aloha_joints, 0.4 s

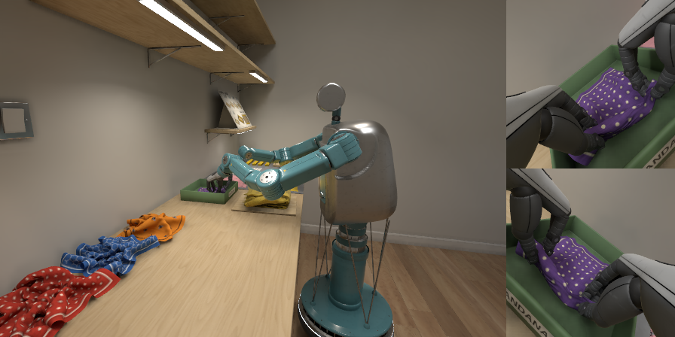R joints 73 18 -59 78 39 -66 45, 668 -51 814, 0 20 -98, 99 16 3, 1, tips 16 41 123, 21 56 125, 4 58 125. L joints 72 17 -56 76 38 -66 42, 676 58 814, 1 -19 -98, -99 15 -4, 0, tips 15 -38 126, 21 -53 126, 5 -52 126. Torso joints 195. Base. Camera 243 1209 1220, 20 -95 -22, -98 -21 1
[1.265, 0.296, -0.977, 1.318, 0.670, -1.145, 0.730, 0.00, 0.015, -0.038, 0.126, 0.021, -0.053, 0.126, 0.005, -0.052, 0.126, 1.278, 0.311, -1.023, 1.355, 0.686, -1.146, 0.779, 0.01, 0.016, 0.041, 0.123, 0.021, 0.056, 0.125, 0.004, 0.058, 0.125, 0.195, 0.000, 0.000, 0.000]

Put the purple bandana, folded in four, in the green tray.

[1.263, 0.297, -0.977, 1.323, 0.669, -1.148, 0.732, 0.06, 0.015, -0.037, 0.125, 0.021, -0.059, 0.125, 0.004, -0.057, 0.125, 1.278, 0.311, -1.023, 1.355, 0.686, -1.146, 0.779, 0.00, 0.016, 0.046, 0.122, 0.021, 0.051, 0.123, 0.005, 0.056, 0.124, 0.195, 0.000, 0.000, 0.000]
